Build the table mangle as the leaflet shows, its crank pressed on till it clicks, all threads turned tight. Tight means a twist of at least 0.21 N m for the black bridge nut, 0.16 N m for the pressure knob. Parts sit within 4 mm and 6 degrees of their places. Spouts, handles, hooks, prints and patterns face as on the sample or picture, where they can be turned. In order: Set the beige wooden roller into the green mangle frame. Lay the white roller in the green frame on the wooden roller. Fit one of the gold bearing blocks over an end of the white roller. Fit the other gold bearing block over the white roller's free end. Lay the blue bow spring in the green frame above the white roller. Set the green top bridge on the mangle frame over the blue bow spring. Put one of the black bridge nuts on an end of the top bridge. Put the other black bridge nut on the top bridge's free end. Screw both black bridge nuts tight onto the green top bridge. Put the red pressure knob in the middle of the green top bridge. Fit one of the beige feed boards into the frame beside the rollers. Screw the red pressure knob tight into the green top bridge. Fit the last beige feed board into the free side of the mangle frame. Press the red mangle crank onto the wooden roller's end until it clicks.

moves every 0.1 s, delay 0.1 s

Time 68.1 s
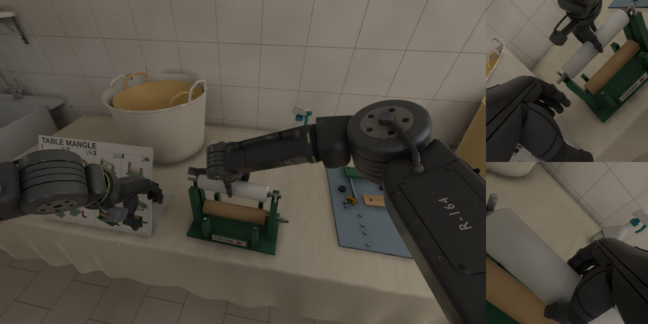C539 R493619361503600500523500597040t514512605i517565605m503565605r489565602l477563592e552545310 L449597322500600500466500406061t513498604i518424606m504424606r490423603l477422591e378545257

Rt500545482
hold
hold
hold
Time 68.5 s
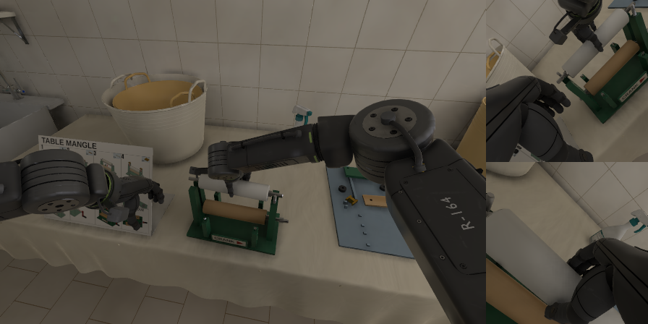C539 R494619361503600500523500597040t513512605i517565605m503565605r489565602l477563592e552545310 L449597322500600500466500406061t513498604i518424606m504424606r490423603l477422591e378545257

R501498497500498501500
R502498496500496502500
R502498497500496502500
hold
hold
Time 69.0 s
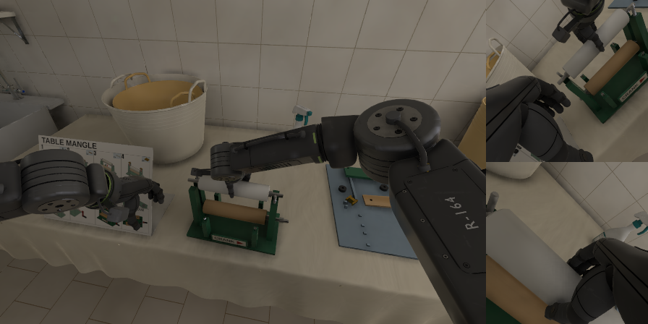C539 R494619360501600500519500598040t513512605i517565605m503565605r489565602l477563592e554545310 L449597322500600500466500406061t513498604i518424606m504424606r490423603l477422591e378545257

R501497498
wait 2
R501499499
R501502499501500500500t500544482r501494499l500498500
R501504499
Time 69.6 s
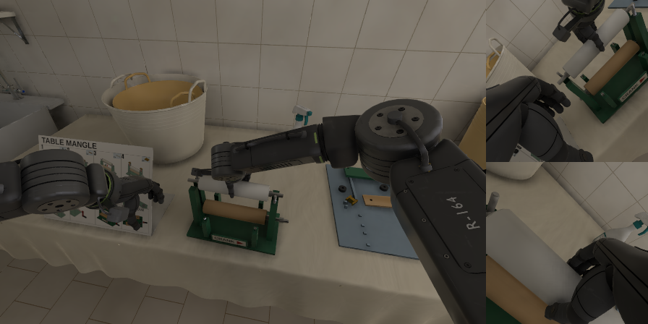C539 R494619360501600500519500598040t513512605i517565605m503565605r489565602l477563592e554545310 L449597322500600500466500406061t513498604i518424606m504424606r490423603l477422591e378545257

R501505499
R501509499
R501514499e496508501
R501519499
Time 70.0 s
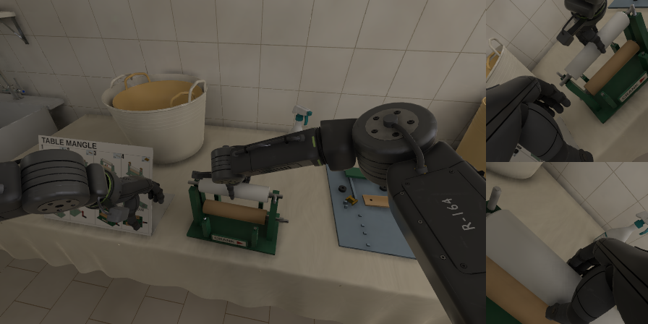C539 R494621361501600501519499598040t512512605i517564605m503565605r490565602l476564592e554546310 L449597322500600500466500406061t513498604i518424606m504424606r490423603l477422591e378545257

R501522499e497519502
R501523498e500525502
R501522498
R501518498
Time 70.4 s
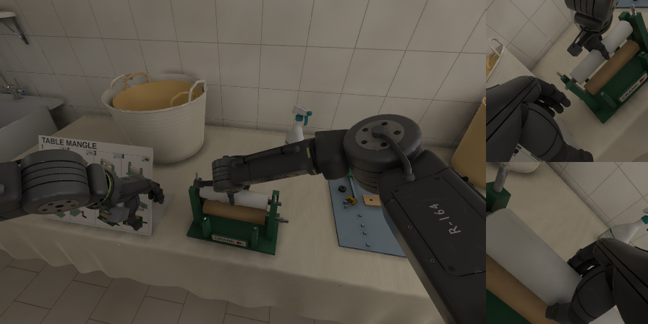C539 R494629361501600500519499598040t512512605i517565605m503565605r490565602l476564592e553552311 L449597322500600500466500406061t513498604i518424606m504424606r490423603l477422591e378545257

R501514498
R501508498
hold
hold
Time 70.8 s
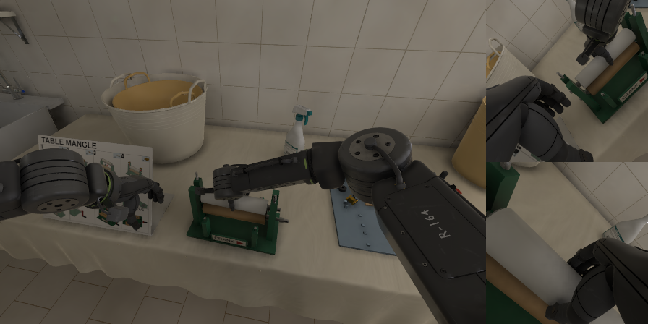C539 R494635361501600500519499598040t512512605i517565605m503565605r490565602l476564592e553557311 L449597322500600500466500406061t513498604i518424606m504424606r490423603l477422591e378545257

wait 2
R501499499t499524494i500488498m501493498r500497499l500499500
Rt499500500i500499500m500499500r500499500l500500501
Rt500499500i500501500m500501500r500501500l500501500
Rt500499500i500502500m500502500r500502500l500502500
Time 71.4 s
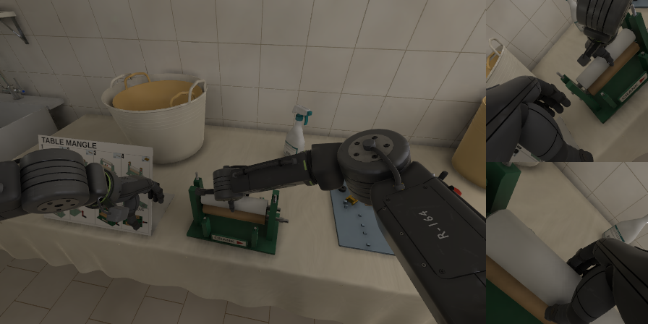C539 R494635361501600501519499598043t513510605i517566606m503565605r489566602l476564592e552557311 L449597322500600500466500406061t513498604i518424606m504424606r490423603l477422591e378545258

Rt500499500i500502500m500502500r500503500l500503499
Rt499499500i500502500m500503500r500503500l500503500
Rt500493499i500507500m500507500r500508500l500508500
Rt500492500i500511500m500511500r500511500l500511499
Rt500494500i501508500m500507500r500507500
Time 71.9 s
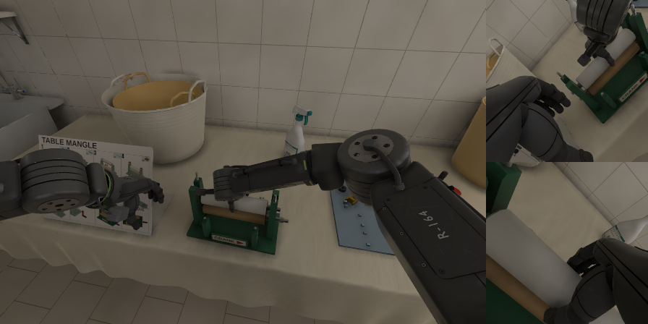C539 R494635361501600501519499598050t512507604i517570606m503570606r489571602l476570592e553557311 L449597322500600500466500406061t513498604i518424606m504424606r490423603l477422591e378545258

Rt500498500i501502499m500502499r500502500
Rt500501500m500499500
Ri500499500
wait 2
R501493499 L497499506500499500500
R501481499 L488499519500497500500
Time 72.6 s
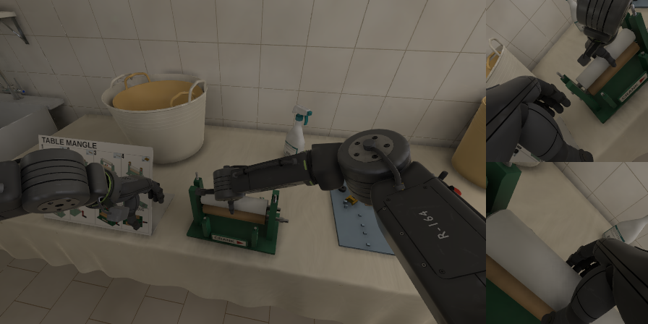C539 R494635361501600501519499598061t512502604i518576605m503576606r489577602l476578591e553557311 L449597322500600500466500406061t513498604i518424606m504424606r490423603l477422591e378545258

R505467496500498500500 L478499533500494500500e504496507
R513456491500496500500 L470500545500492500500
R524452483500492501500e538465494 L465499552500491500500
R537455474500488501500e553463488 L463499556500490501500
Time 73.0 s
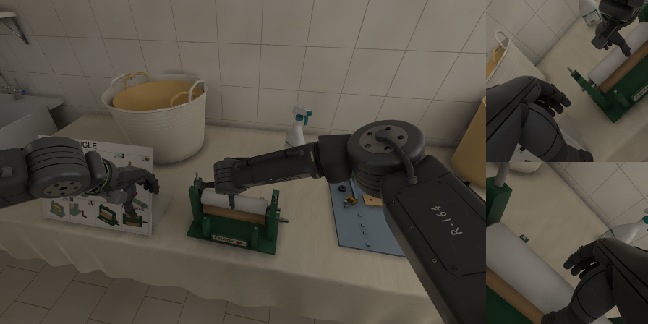C539 R495627360501600501517499599061t512502604i518576605m503576606r489577602l476578591e556552311 L443597331500600500471500404061t513498604i518424606m504424606r490423603l477422591e379545259

R546460467499484500500 L464499553501490501500
R551464462499482500500 L468499546501491501500
R553465460499481500500 L477498534
R554467459499481500500 L487498520
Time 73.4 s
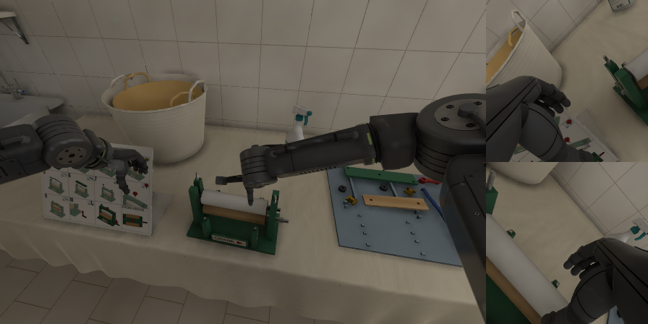C539 R508613351501600501501499600061t513502604i518576605m503576606r489577602l476578591e575540306 L431597349500600499482499402061t513498604i518424606m504424606r490423603l477422591e382544265

R554470459499481500500e571487454 L495499508501498500500
R555473459499481500500e568493447
R551476461499482500500
R545480465499484500500
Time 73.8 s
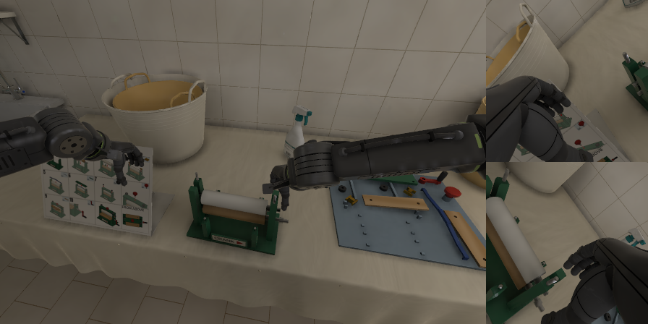C539 R525603338500600501480499598061t513502604i518576605m503576606r489577602l476578591e599536291 L427597354500600500485500401061t513498604i518424606m504424606r490423603l477422591e383545267

R533485474499488500500
R519491485
hold
hold
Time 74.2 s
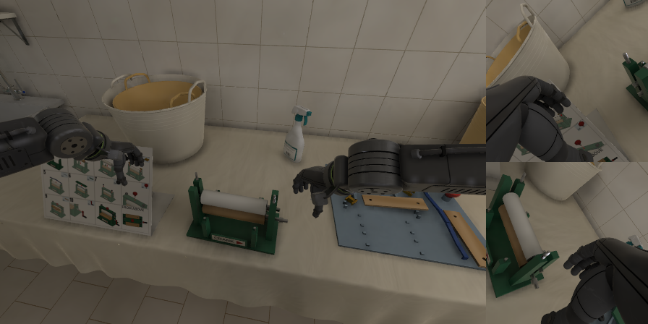C539 R537597329500600501466499594061t513502604i518576605m503576606r489577602l476578591e614538277 L427597354500600500485500401061t513498604i518424606m504424606r490423603l477422591e383545268

hold
hold
hold
B500497500
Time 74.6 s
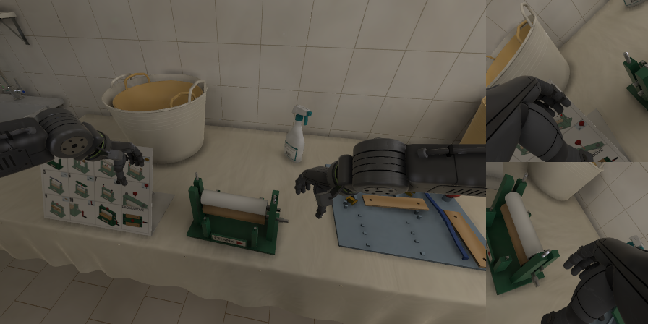C539 R538597329500600500465500594061t513502604i518576605m503576606r489577602l476578591e614538275 L427597354500600500485500401061t513498604i518424606m504424606r490423603l477422591e383545267

B500491500
B500485500
B500479500
B500472500
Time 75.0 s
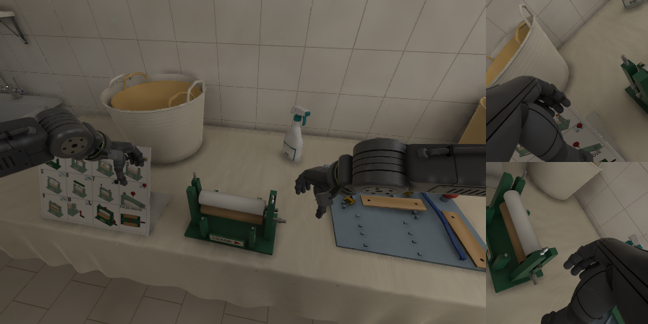C539 R538597329500600500465500594061t513502604i518576605m503576606r489577602l476578591e616538276 L428597354501600500485500401061t513498604i518424606m504424606r490423603l477422591e384545268

B500466500
B500461500
B500456500
B500451500
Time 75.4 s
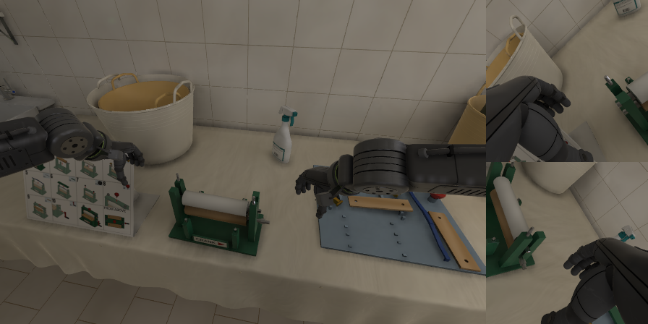C539 R538597329500600500465500594061t513502604i518576605m503576606r489577602l476578591e615538276 L428597354500600500485500401061t513498604i518424606m504424606r490423603l477422591e384545268

B500447500
B500443500
B500439500
B500435501
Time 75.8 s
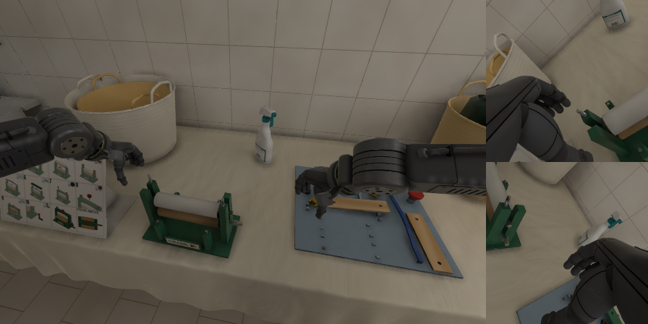C539 R538597329500600500465500594061t513502604i518576605m503576606r489577602l476578591e615538276 L428597354500600500485500401061t513498604i518424606m504424606r490423603l477422591e384545268

B500432501
B500431500
B500429500
B500428500
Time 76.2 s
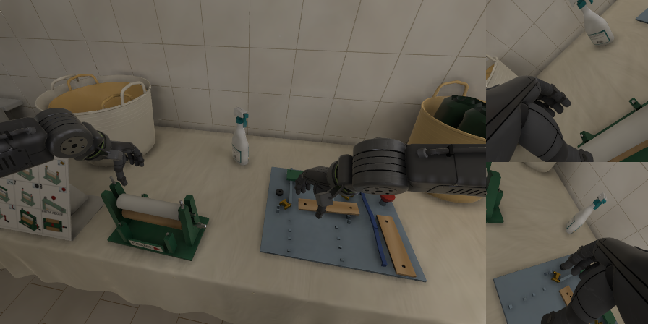C539 R538597329500600500465500594061t513502604i518576605m503576606r489577602l476578591e614538276 L427597354500600500485500401061t513498604i518424606m504424606r490423603l477422591e383545267

B500427500
B500428500
B500428500
B500429500
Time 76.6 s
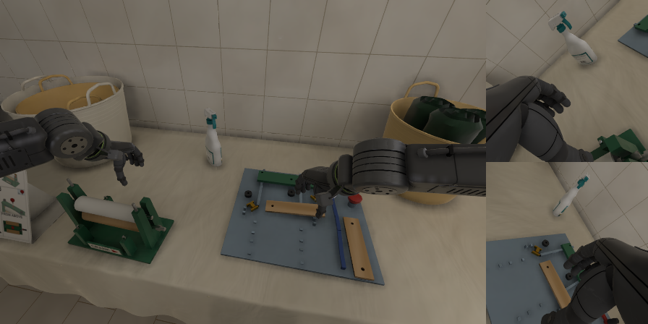C539 R538597329500600500465500594061t513502604i518576605m503576606r489577602l476578591e614538276 L427597354500600500485500401061t513498604i518424606m504424606r490423603l477422591e383545267

B500431500
B500433500
B499436500
B499439500
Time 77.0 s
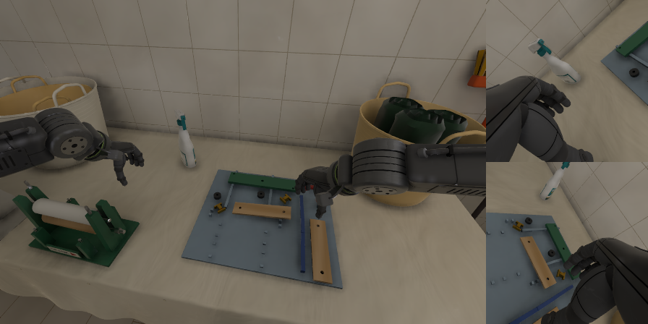C539 R538597329500600500465500594061t513502604i518576605m503576606r489577602l476578591e614538276 L427597354500600500485500401061t513498604i518424606m504424606r490423603l477422591e383545267

B500443500
B500447500
B500451500
B500456500
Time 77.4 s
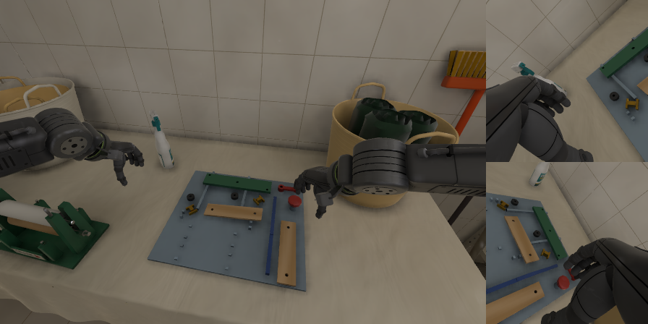C539 R538597329500600500465500594061t513502604i518576605m503576606r489577602l476578591e614538276 L427597354500600500485500401061t513498604i518424606m504424606r490423603l477422591e383545268

B500462500
B500468500
B500473500
L497500498500500500500 B500479500
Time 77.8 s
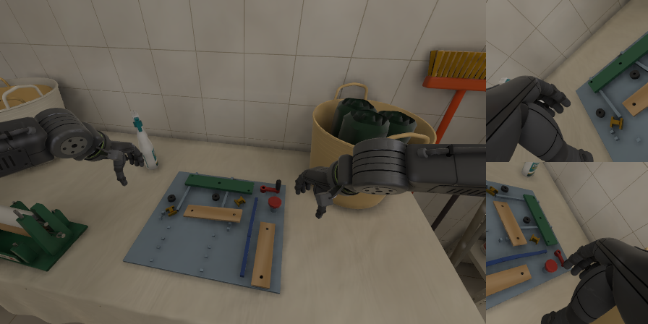C539 R538597329500600500465500594061t513502604i518576605m503576606r489577602l476578591e613538276 L427597354500600500485500401061t513498604i518424606m504424606r490423603l477422591e382545267

L498500499 B500485500
B500492500
hold
hold
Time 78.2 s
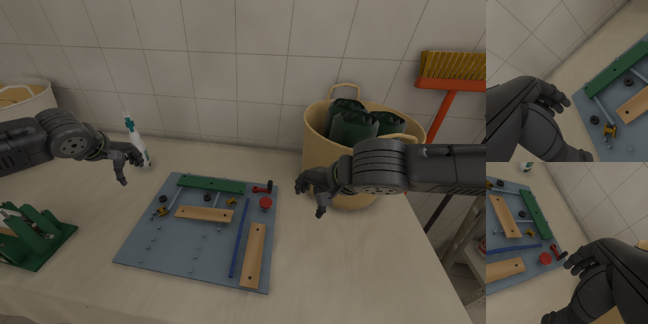C539 R538597329500600500465500594061t513502604i518576605m503576606r489577602l476578591e613538276 L427597354500600500485500401061t513498604i518424606m504424606r490423603l477422591e382545267

L498509503500495500500t500498500m500501499l500502501
L500520508500489500500t500494500i500506499m500505499r500506500l500505501
L501531514500482500500i500509500r500509500
L501538517500479500500t499495500i500504500m500505500r500504500l500505500
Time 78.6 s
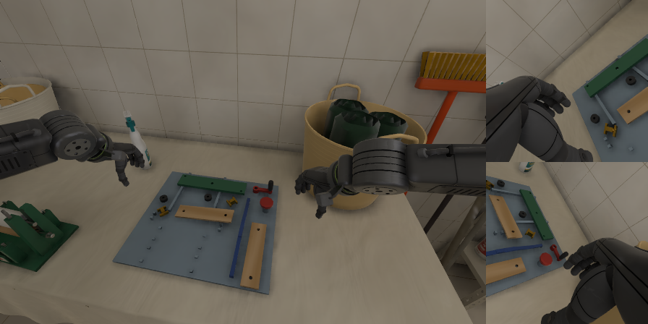C539 R538597329500600500465500594061t513502604i518576605m503576606r489577602l476578591e615538276 L427599355500600500489500401057t513496604i518425606m504426605r490424603l477424591e385545269

L500541519501477500500t500499500m499500500r500504500l500504500
L499542519501476500500t500488499i499506499m500503500
L499543519501475500500t500498500i500502500l500501500e525516530
L500543519501475500500t500489499i500506500m500504500
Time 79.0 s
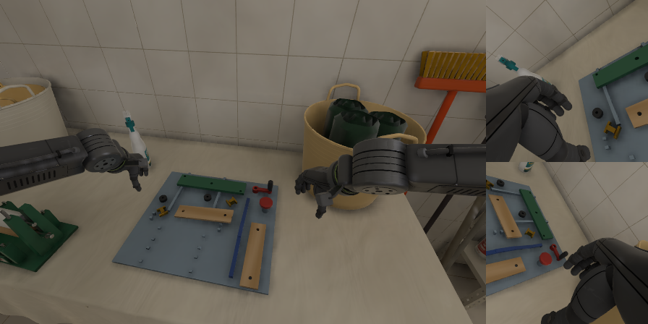C539 R538597329500600500465500594061t513502604i518576605m503576606r489577602l476578591e614538275 L427612361500600499515499401046t513490604i518431605m503429605r490431603l477430592e389550277

L500544520501475500500t500503500i500498500m500501500
L500546520501476500500
L500552517501479501500
L500558514501482501500i500499500e535534523
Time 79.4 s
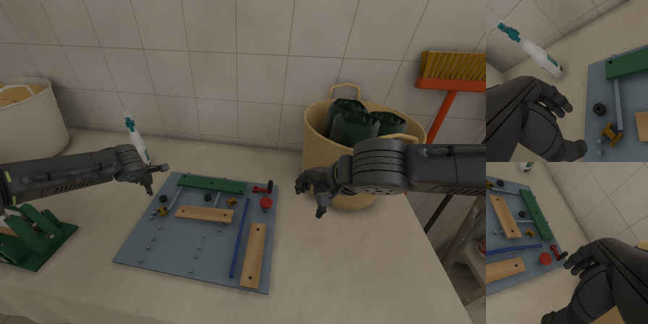C539 R538597329500600500465500594061t513502604i518576605m503576606r489577602l476578591e614538275 L427627368501600500542499409041t513486604i518433605m504432605r490432603l477431592e398556286

L500556508501488501500
L500548504500493500500
L500531501
L500516499
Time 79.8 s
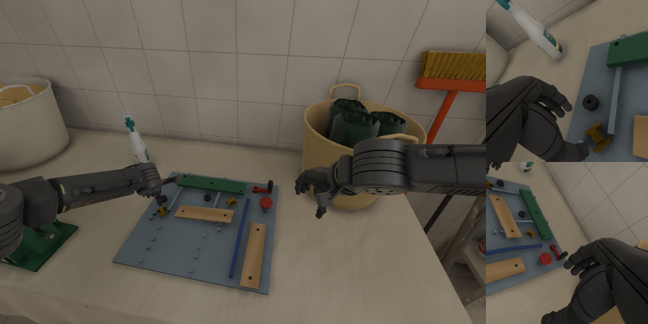C539 R538597328500600500465500594061t513502604i518576605m503576606r489577602l476578591e614538275 L427645372500600500556500417044t513489604i518432605m504432605r490432603l477431592e408567292

hold
L500501498501500500500
hold
L499499499
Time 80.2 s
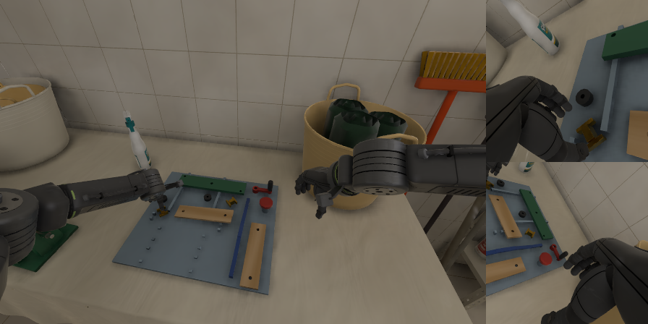C539 R538597328500600500465500594061t513502604i518576605m503576606r489577602l476578591e614538275 L427650372500600500557499418044t513489604i518432605m504432605r490432603l477431592e409570293

hold
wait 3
L499499500
hold
hold
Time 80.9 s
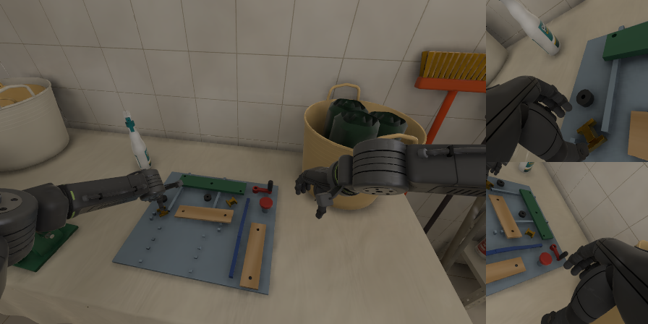C539 R538597329500600500465500594061t513502604i518576605m503576606r489577602l476578591e614538275 L426650373500600500557500417044t513489604i518432605m504432605r490432603l477431592e409570292

hold
L500508499
L500518500
L500524500
L500525500
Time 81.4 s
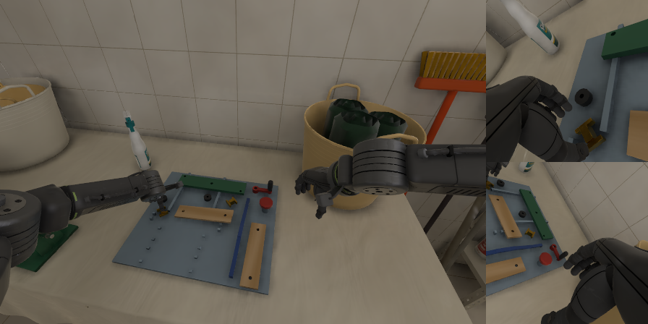C539 R538597329500600500465500594061t513502604i518576605m503576606r489577602l476578591e614538275 L426652373500600500556500417044t513489604i518432605m504432605r490432603l477431592e410571293

L501520499
L500516499
L500510498500500501500
hold
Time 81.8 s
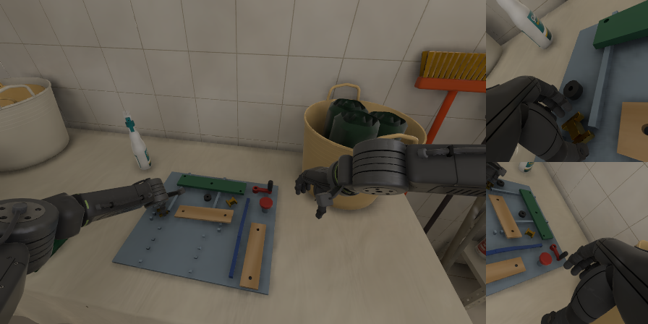C539 R538597328500600500465500594061t513502604i518576605m503576606r489577602l476578591e614538275 L427659373500600500557500418044t513489604i518432605m504432605r490432603l477431592e413577293

hold
hold
hold
Lt500495500i500506500m500505500r500505500l500506500
Li500511500m500510500l500510500
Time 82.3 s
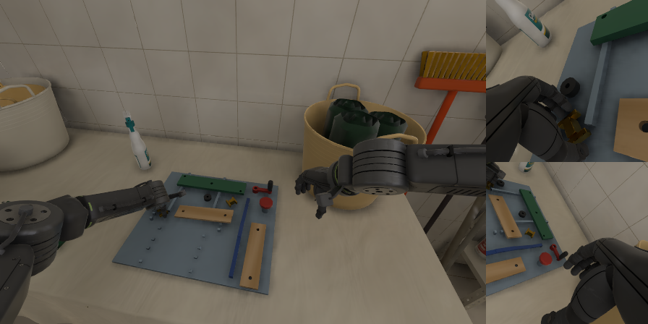C539 R538597328500600500465500594061t513502604i518576605m503576606r489577602l476578591e614538275 L427661373500600500556500417044t513489604i518432605m504432605r490432603l477431592e414578293

Li500505500m500507500r500505500l500505500
Lt500496500i500505500m500504500r500506500l500504500
Lt500501500i500501500m500499500r500507500l500503500
Lt500496500i500503500m500501500r500507500l500505500
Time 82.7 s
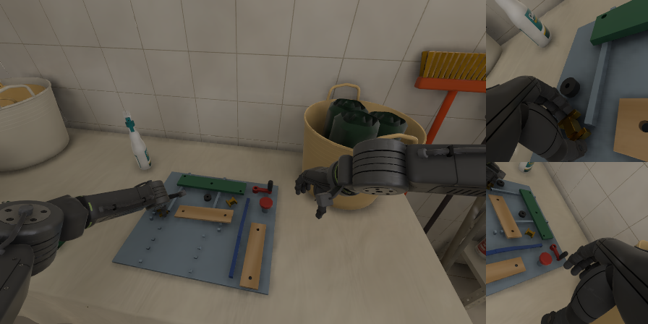C539 R538597328500600500465500594061t513502604i518576605m503576606r489577602l476578591e614538275 L427661373500600500556500417032t513484604i518440605m504440605r490438603l477438592e414578293

Lt501490499i500505499m500502500
Lt501486497i500506498m500503499
R507499501500501500500 L500494499t501488497i500506498m500503499
R520499505500503500500 L500486499t501487497i500509498m500506498r500502500l500503500e497490501
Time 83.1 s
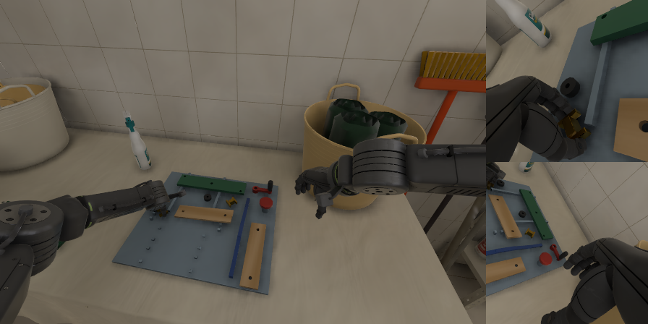C539 R538597329500600500465500594061t513502604i518576605m503576606r489577602l476578591e614538275 L427661373500600500556500417030t513483604i518441605m504440605r490445603l477443592e414578293

R535499509500505500500 L500476499t500488498m500506499e493483501
R549499512500507500500e521524472 L500467499
R557500515500508500500e521526469 L501457495500501500500
R561500516500509500500e519523468 L503447490500504500500
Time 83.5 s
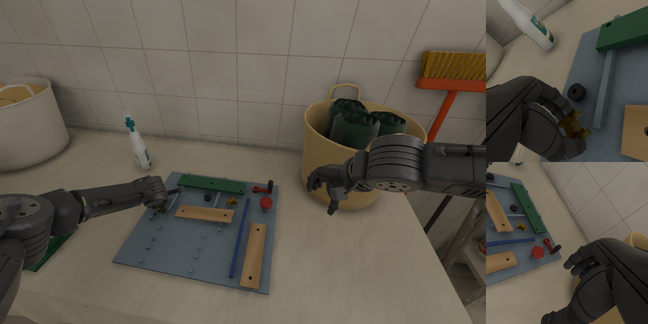C539 R547597331500600500469500595061t513502604i518576605m503576606r489577602l476578591e619542269 L427655373500600500556500417029t513483604i518441605m504441605r490447603l477446592e412573293

R562500516500509499500 L508443479500509499500
R562499516501509499500 L513445466500515499500
R561499516501509499500 L517449455500520499500
R561499516501509499500 L520452449499522500500
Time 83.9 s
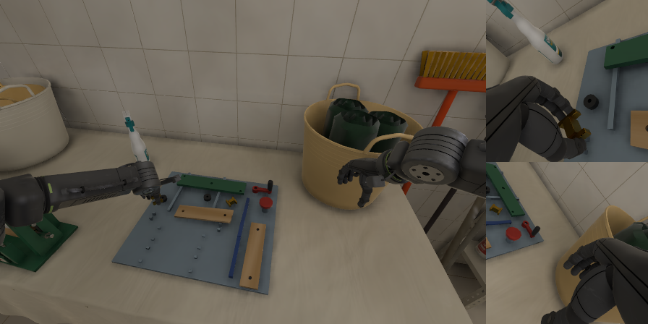C539 R567597337500600500479500598061t513502604i518576605m503576606r489577602l476578591e624549259 L429637368500600501549501413029t512483604i518441605m504441605r490447603l477446592e402561289

R556499515500509500500 L522453447499524500500e467471467
R549499513500508500500 L522454446499524500500e471473467
R536500509 L522455446499524500500t502486497
R521499505 L522455445499524500500
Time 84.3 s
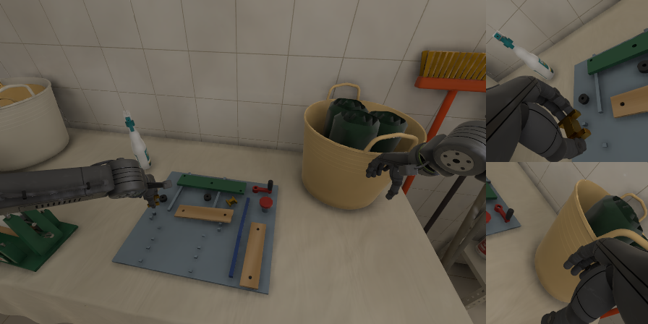C539 R587596343499600500489500599061t513502604i518576605m503576606r489577602l476578591e627553253 L435621352500600501526501403029t512483604i518441605m504441605r490447603l477446592e390552278

L522455445499524499500
R502499500500501499500 L522455446499525499500
L520458450499523499500e484487469
R499499499 L518463456500520500500e488488474
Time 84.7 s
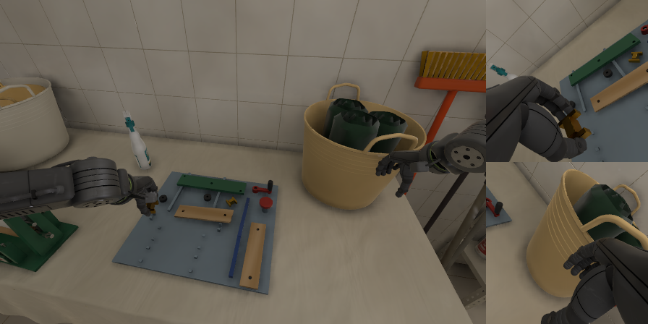C539 R592597344499600500491500600061t513502604i518576605m503576606r489577602l476578591e627554252 L443607334500600501499501400029t513483604i518441605m504441605r490447603l477446592e382546266

L513473467500515500500
L508484480
hold
hold
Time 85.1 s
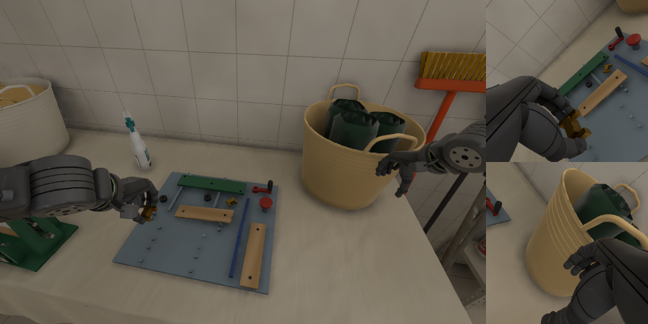C539 R592597344500600500491500600061t513502604i518576605m503576606r489577602l476578591e627554253 L448597322500600501480501402029t513483604i518441605m504441605r490447603l477446592e378544259

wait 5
R499499499
hold
hold
B500501500
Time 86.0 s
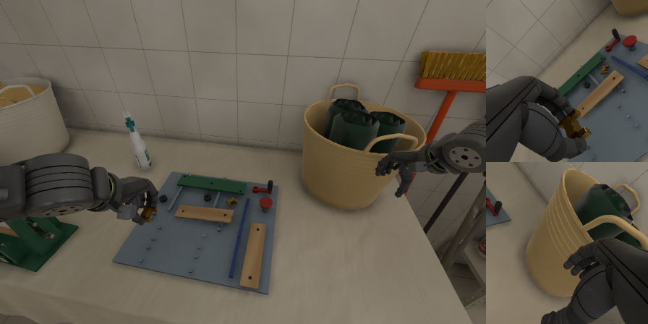C539 R592597344500600500491500600061t513502604i518576605m503576606r489577602l476578591e627554253 L448597322500600501479501402029t513483604i518441605m504441605r490447603l477446592e379544259

B502506500
B504513500
R497499499 L497500499 B506521500
B507529500
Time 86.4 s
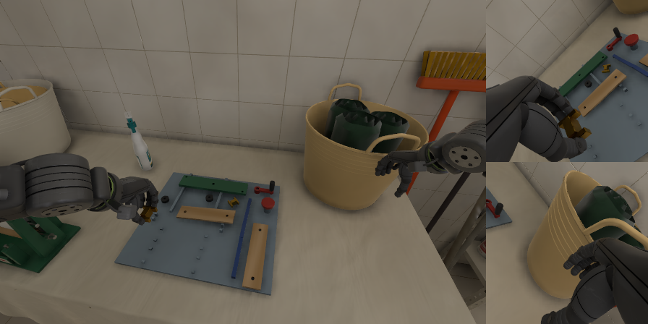C539 R591597344499600500491500600061t513502604i518576605m503576606r489577602l476578591e626554253 L447597322500600501479501402029t513483604i518441605m504441605r490447603l477446592e378544259

B509536500
B511541500
B513547500
B514552500
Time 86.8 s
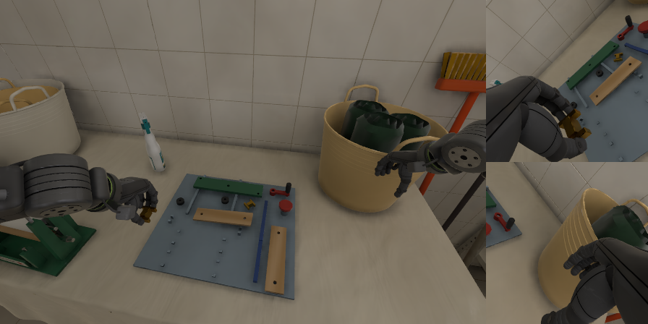C539 R591597344500600500491500600061t513502604i518576605m503576606r489577602l476578591e629554253 L448597322500600501479501402029t513483604i518441605m504441605r490447603l477446592e381544258

B515557500
B516561500
B517564500
B518567501
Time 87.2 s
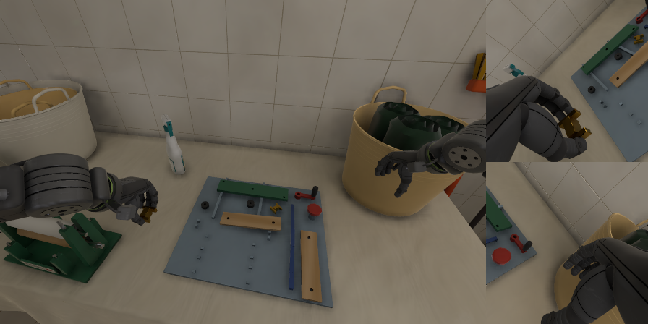C539 R591597344500600500491500600061t513502604i518576605m503576606r489577602l476578591e626554253 L448597322500600501479501402029t513483604i518441605m504441605r490447603l477446592e378544259

B519569501
B519570500
B519570500
B518569500
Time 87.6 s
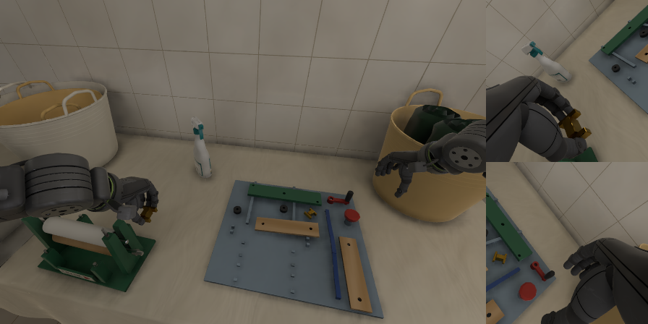C539 R592597344500600500491500600061t513502604i518576605m503576606r489577602l476578591e631554252 L448597322500600501479501402029t513483604i518441605m504441605r490447603l477446592e382544258

B518568500
B518566500
B517564500
Lt500486497i499508499 B516560500
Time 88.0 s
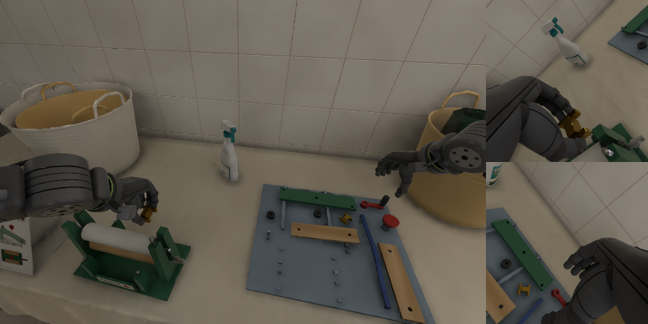C539 R592597344500600500491500600061t513502604i518576605m503576606r489577602l476578591e627554253 L448597322500600501479501402029t513483604i518441605m504441605r490447603l477446592e379544259

B515556500
B513551500
B512545500
B511539500
